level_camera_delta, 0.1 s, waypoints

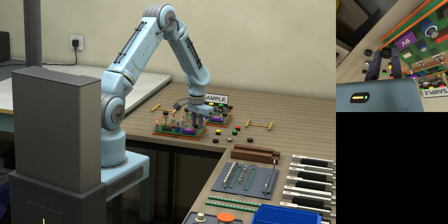R 136 712 2146, 0 100 0, -72 0 70, 23. Base. Camera 775, 1 30 96, 100 -4 0

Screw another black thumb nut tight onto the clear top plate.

R506500502500551500477 B500500500
